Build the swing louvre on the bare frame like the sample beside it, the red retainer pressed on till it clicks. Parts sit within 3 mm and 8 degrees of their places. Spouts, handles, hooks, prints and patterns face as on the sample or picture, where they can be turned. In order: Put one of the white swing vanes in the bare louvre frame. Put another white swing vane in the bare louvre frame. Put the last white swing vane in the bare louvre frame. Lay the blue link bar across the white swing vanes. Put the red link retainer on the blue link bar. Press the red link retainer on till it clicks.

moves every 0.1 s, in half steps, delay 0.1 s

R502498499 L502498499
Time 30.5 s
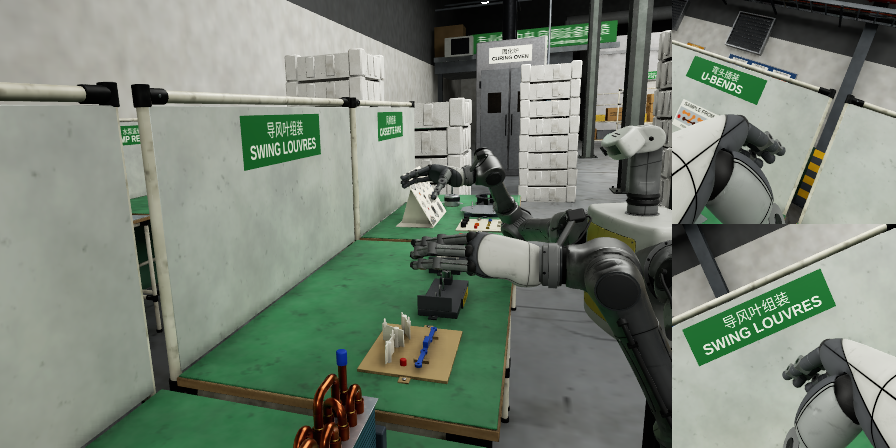C512 R561557628423538449437469571104t509490633i525612635m507613635r489613631e658607681 L544561445445533577582540541104t509510633i525388635m506387635r489387631e626631393

R502496499 L502496499
R502490499e500492500 L502490499e498492501
R503480501e500482500 L503480501e501484502
R504470500e500474500 L504472500e501474502
R504464499e500466500 L504464499e500466500
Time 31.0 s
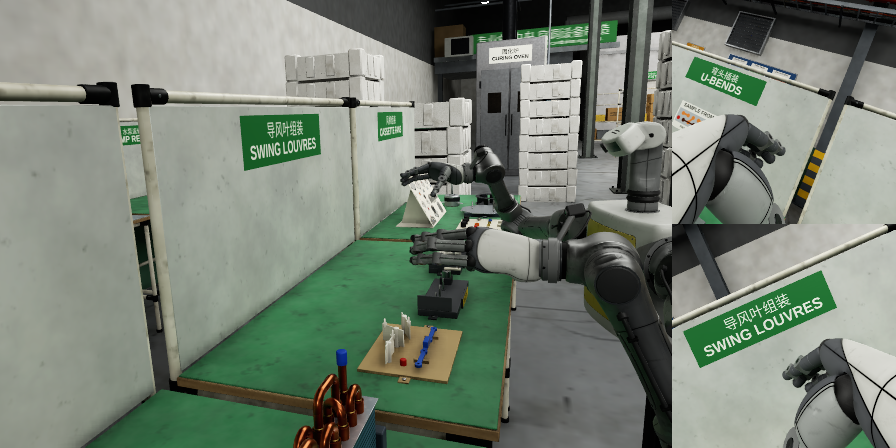C512 R561554628423538449437469571104t509490633i525612635m507613635r489613631e658605681 L544558445445533577582540541104t509510633i525388635m506387635r489387631e626629393

R502456499e498456501 L502456499e497458499
R502448499e496448501 L502448499e495450498
R502446499e496448501 L502446499e495450498
R502448499e498450501 L502448499e497452499
R503452501e500452500 L502452499e498454501
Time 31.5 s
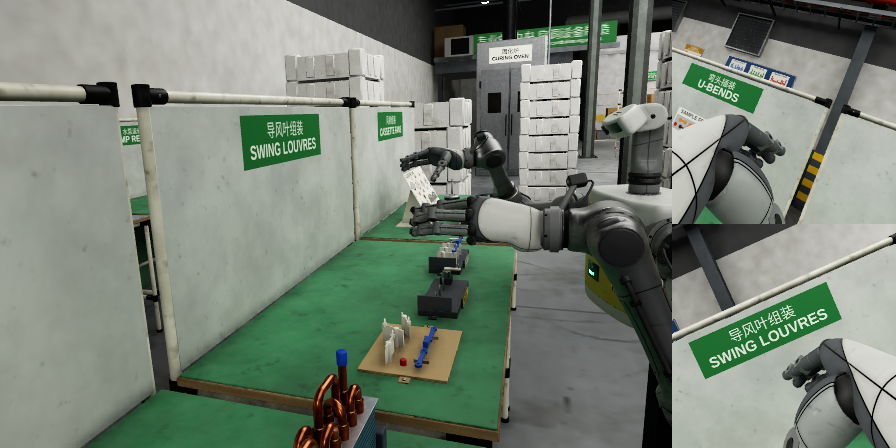C512 R561542628423538449437469571104t509490633i525612635m507613635r489613631e658593682 L544546445445533577582540541104t509510633i525388635m506387635r489387631e625618392

R504456500e500458500 L503456501e501458502
R504454499e500456500 L504454500e498456501
R502456499e500456500 L502456499e498458501
R502458499e500458500 L502458499e500460500
R502460499e500462500 L502460499e501462502
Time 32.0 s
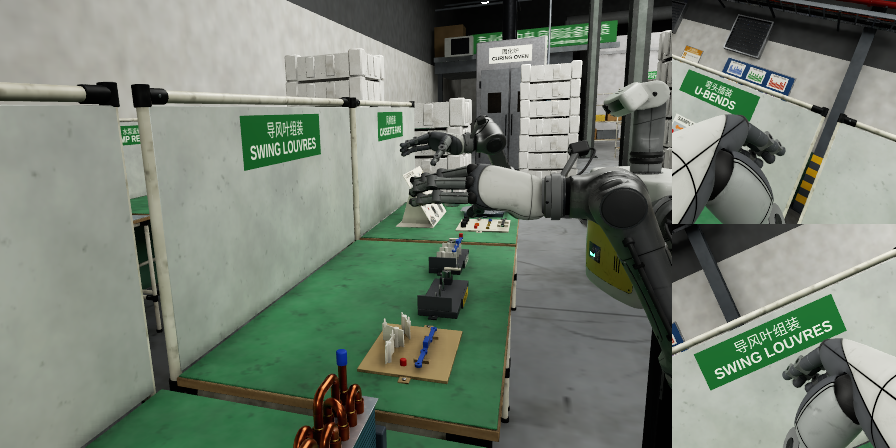C512 R561531628423538449437469571104t509490633i525612635m507613635r489613631e658581682 L544535445445533577582540541104t509510633i525388635m506387635r489387631e625606392

R502456499e498458501 L504456499e498458501
R503458501e500460500 L504458499e499460503
R504456500e500458500 L503456501e498458501
R504456499e500458500 L503456501e498458501
R504456499e498458501 L502456499e500458500
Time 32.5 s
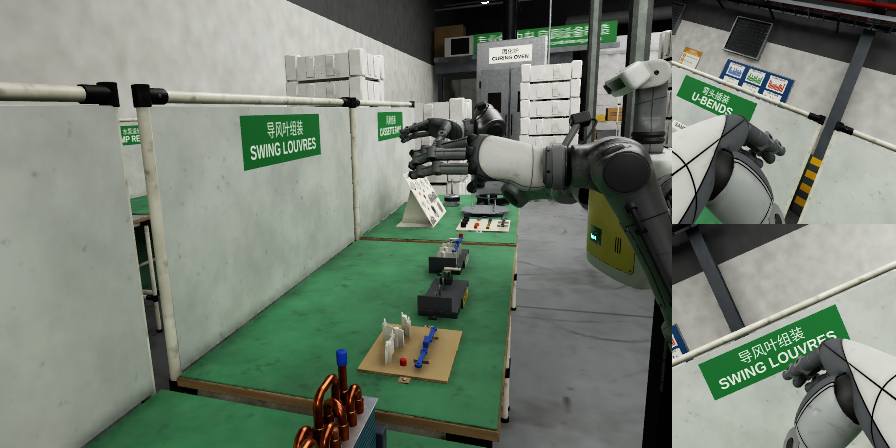C512 R561520628423538449437469572104t509490633i525612635m507613635r489613631e658571682 L544524445445533577582540541104t509510633i525388635m506387635r489387631e625596392

R502456499e498456501 L502456499e500458500
R502456499e500458500 L502456499e498458501
R502456499e500456500 L504456499e498458501
R503456501e500458500 L504456499e499460503
R504456500e500458500 L502458499e501460502
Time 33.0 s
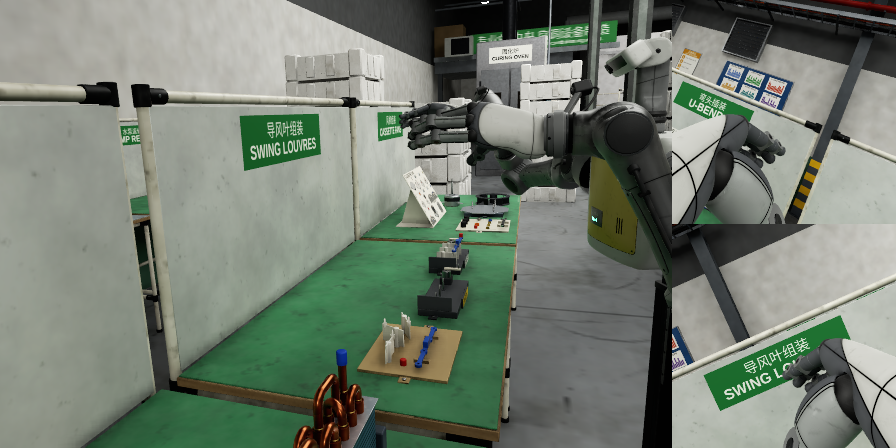C512 R561509628423538449437469571104t509490633i525612635m507613635r489613631e658560682 L544513445445533577582540541104t509510633i525388635m506387635r489387631e625585392

R504454499e498456501 L503454501e498456501
R502454499e498456501 L503454501e498456501
R502456499e500456500 L504454499e498458501
R502456499e500458500 L504456499e501458502
R504454499e500456500 L504454499e500456500
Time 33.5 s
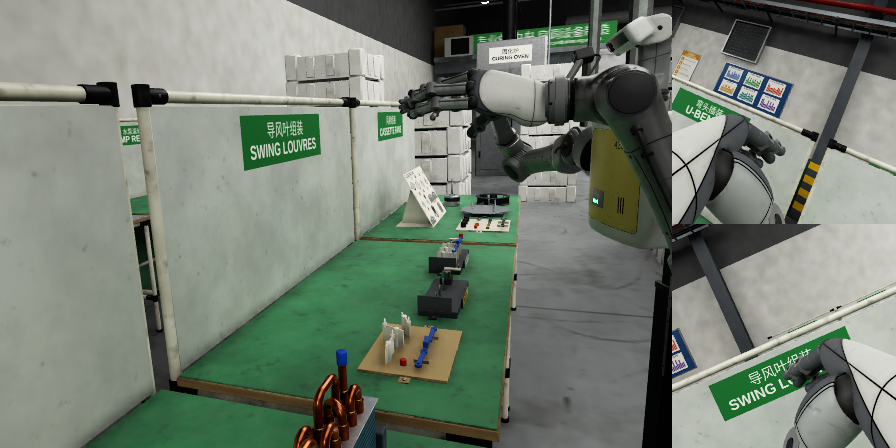C512 R561498628423538449437469571104t509490633i525612635m507613635r489613631e658549682 L544502445445533577582540541104t509510633i525388635m506387635r489387631e625574392

R504452500e498454501 L502454499e498456501
R504456500e500458500 L502456499e498458501
R502462499e499464498 L503462501e501464504
R502472499e501472497 L503472501e504472505
R502482499e502482499 L502482499e503484503
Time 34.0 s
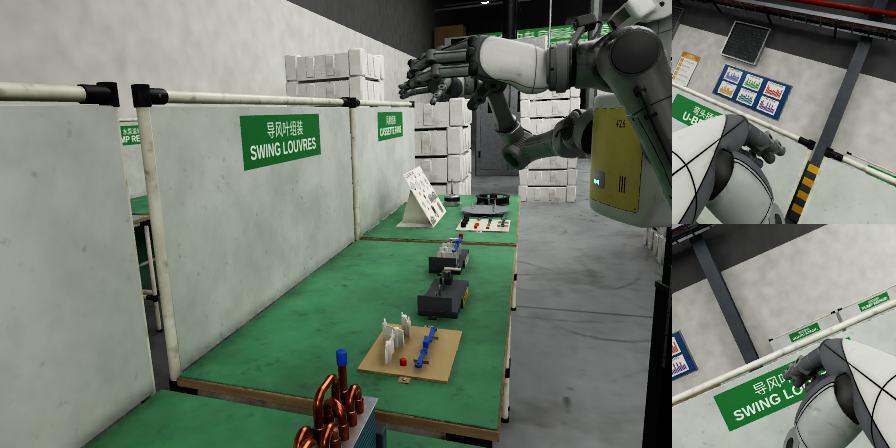C512 R561488628423538449437469571104t509490633i525612635m507613635r489613631e658538681 L544492445445533577582540541104t509510633i525388635m506387635r489387631e626563392

hold
hold
hold
hold
R504496500
hold
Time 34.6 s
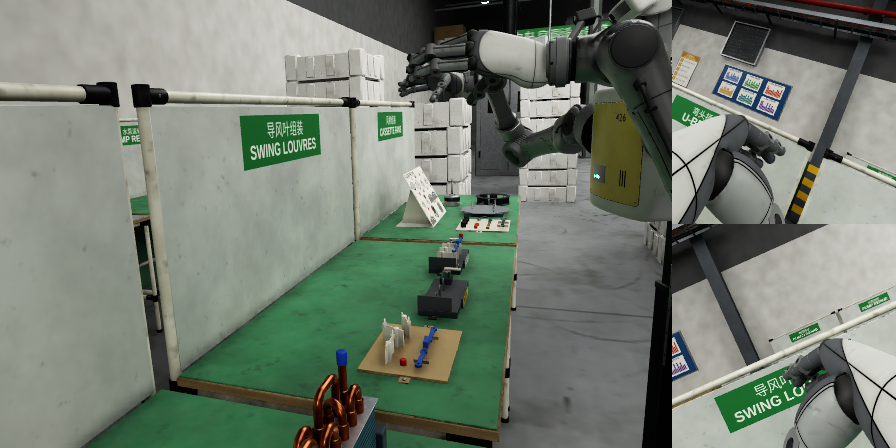C512 R561486628423538449437469571104t509490633i525612635m507613635r489613631e658536681 L544490445445533577582540541104t509510633i525388635m506387635r489387631e626561392

B501505500
B502513500
B504524500
B506534500
B507544500
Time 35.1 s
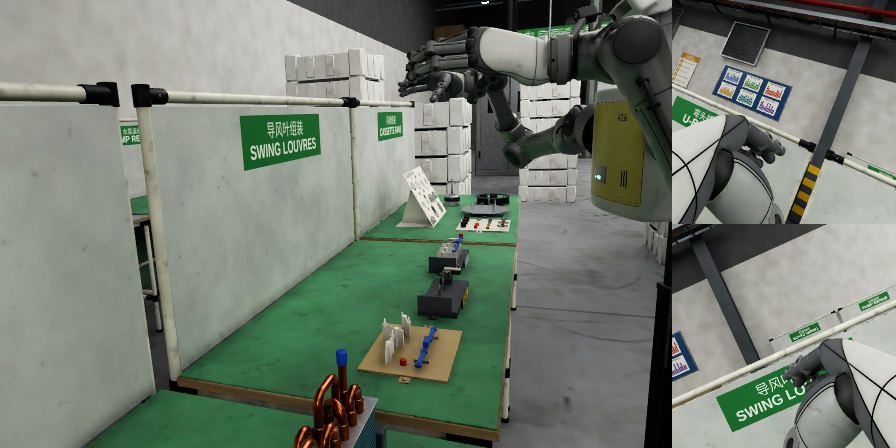C512 R560487625423538449437469572104t509490633i525612635m507613635r489613631e658536677 L543490442445534576582541541104t509510633i525388635m506387635r489387631e625560388

B508552499
B510559499
B511564499
B511568500
B511571500
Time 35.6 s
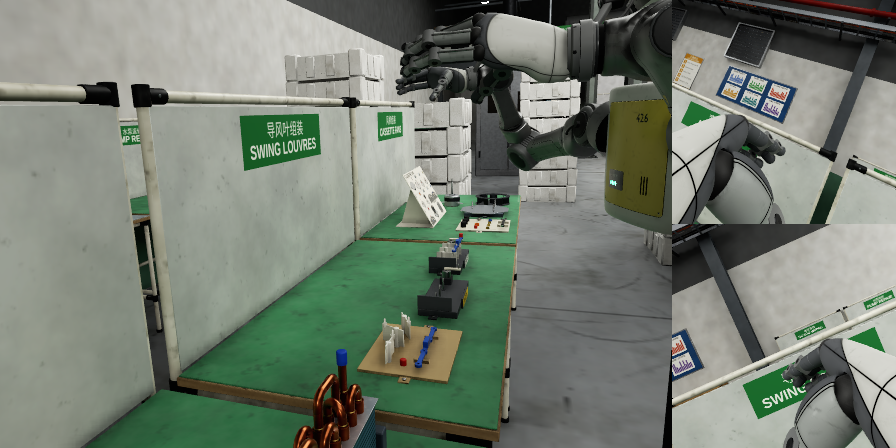C512 R555486597423538449438469572104t509490633i525612635m507613635r489613631e653536650 L537490414445533577582540541104t509510633i525388635m506387635r489387631e620560361

L505498496 B511571500
B511569499
B511566499
B511562500
B509555500
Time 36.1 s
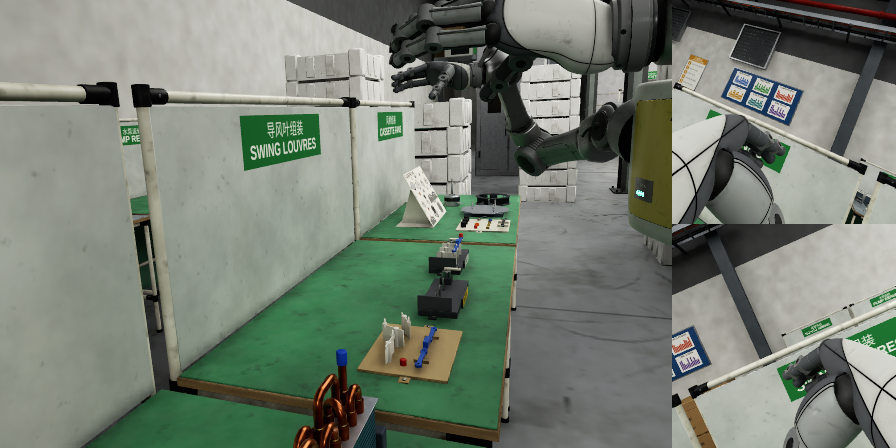C512 R548486560423538449438469572104t509490633i525612635m507613635r489613631e646536614 L531490378445533577582540541104t509510633i525388635m506387635r489387631e613560325

B508547500
B506539499
B505529500
B503519500
hold
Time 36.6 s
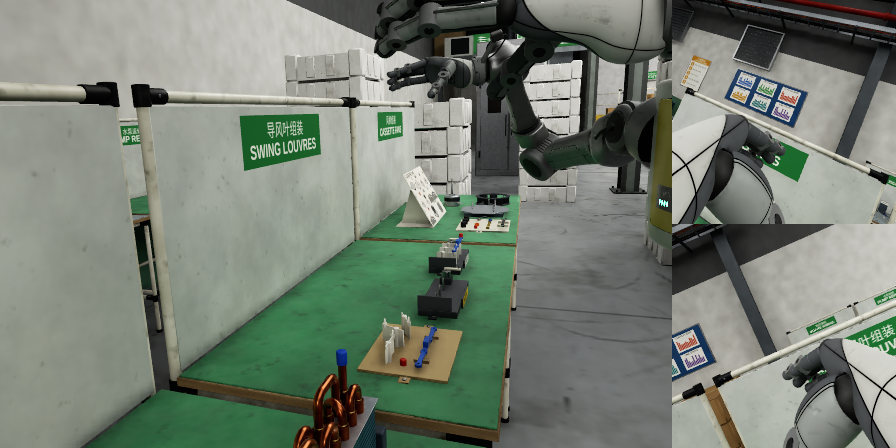C512 R544486537423538450438469572104t509490633i525612635m507613635r489613631e642536591 L526490355446533577582540541104t509510633i525388635m506387635r489387631e608560302

hold
hold
hold
hold
hold
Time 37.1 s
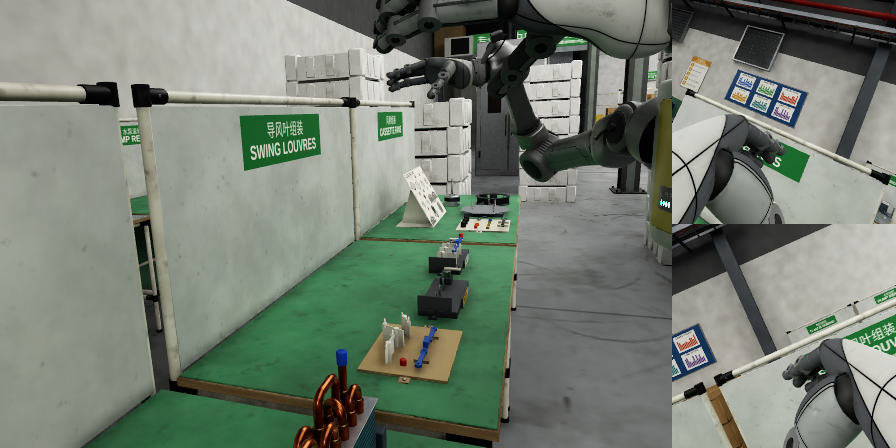C512 R543486537423538449438469572104t509490633i525612635m507613635r489613631e641536589 L526490355445533577582540541104t509510633i525388635m506387635r489387631e608560301

hold
hold
hold
hold
Rr500498500
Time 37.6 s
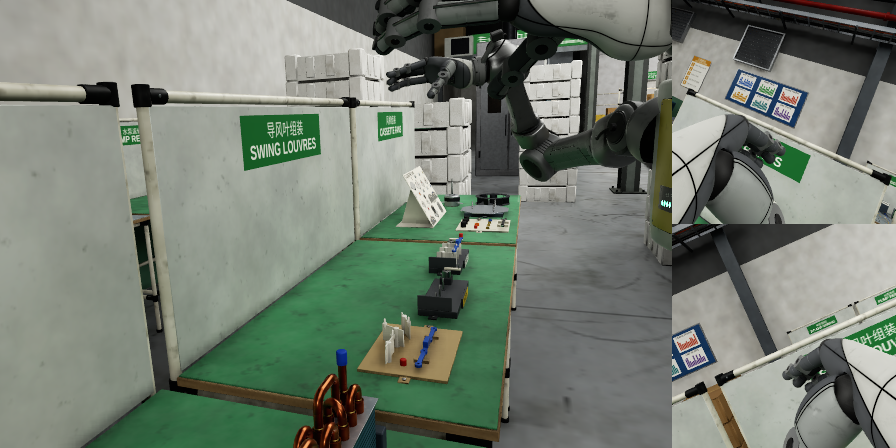C512 R543486536423538449438469572104t509490633i525612635m507613635r489613631e641536589 L525490354445533577582540541104t509510633i525388635m506387635r489387631e608560300

Rr499479500
Ri501500500r499445485
Rr500437458
Rr501456444
Rr502485457
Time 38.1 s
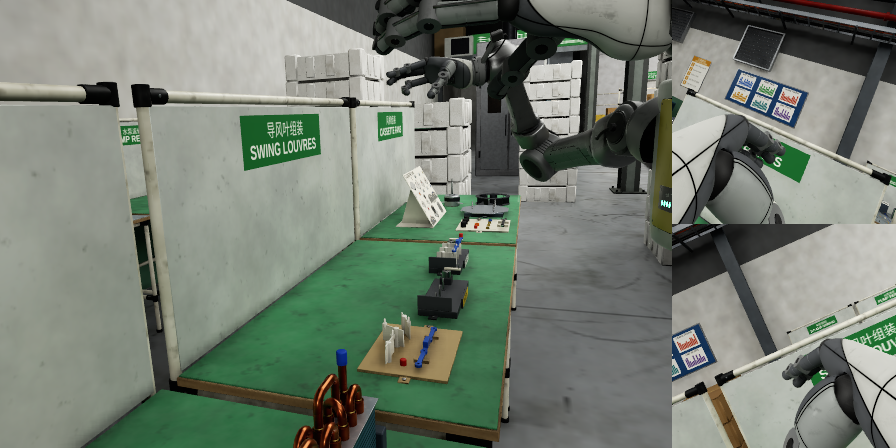C512 R543486536423538449438469572104t509490633i526612635m507613635r488558615e641536589 L525490354445533577582540541104t509510633i525388635m506387635r489387631e608560301

hold
hold
R502496499t501504501i500498501m500498500r500500498
Rt501507501i500494501m500495500
R504496499t501509500i500491500m500492500
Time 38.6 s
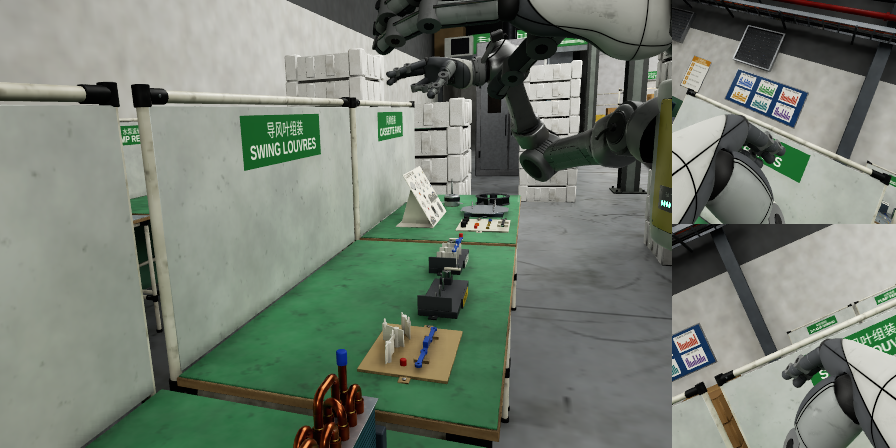C512 R543486536423538449438469572104t509491633i526612635m507612635r489543572e641536589 L525490354445533577582540541104t509510633i525388635m506387635r489387631e608560301

Rt502510500i500492499m500490500
Rt502510500m500489500
Rt502510500i500495499m500489500
Rt502510500i500493500m500489500
Rt502511500i500490500m500489500
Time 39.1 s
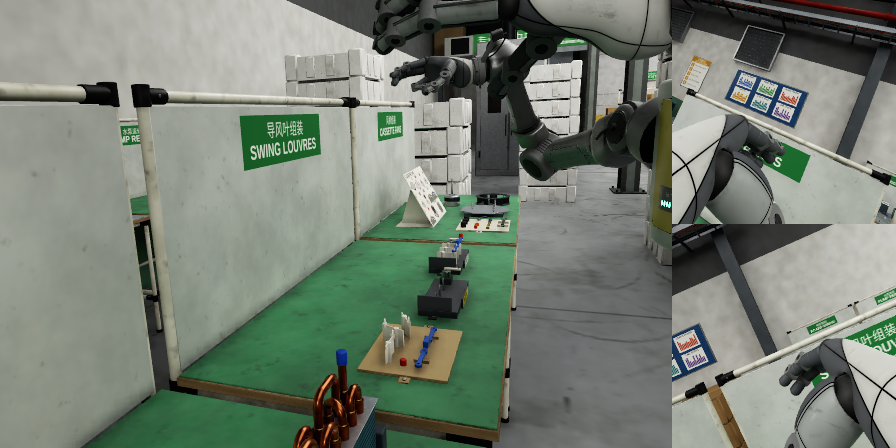C512 R543486536423538449438469572076t511506634i526600635m506597635r489543571e641535589 L525490354445533577582540541104t509510633i525388635m506387635r489387631e608560301

R504498500t502510500i500489500m500489500
R506496500t502510500i500489500m500489500
Rt501509500i500489500m500489500
Rt501509500i500489500m500489500
Rt501508500i500489500m500495500
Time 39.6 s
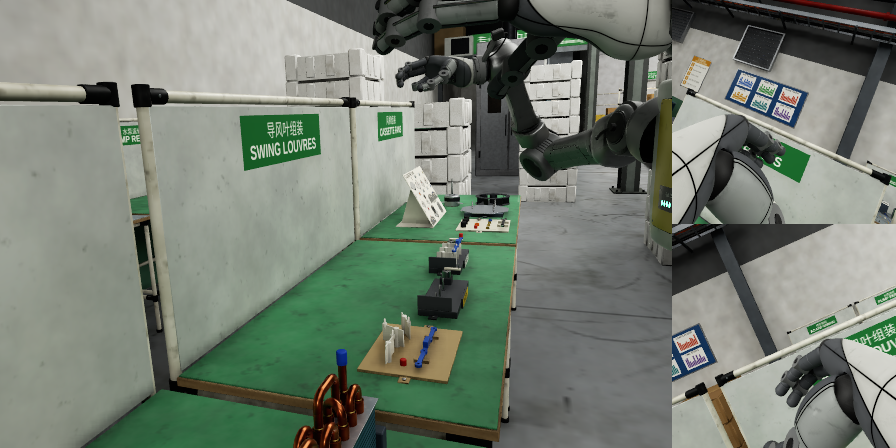C512 R544486536423538449438469572043t514522634i526583635m506580635r489543571e641535589 L525490354445533577582540541104t509510633i525388635m506387635r489387631e608560301

Rt501503500i500495500m500495500
Rt500502500i500495500m500496500
R502500493496498500500t500503500i500496500
R500502477489490500500t500504499i500497499m500498499e496500500
R500506455478482500500t501514496i499493498m500494497r500501497e495500498
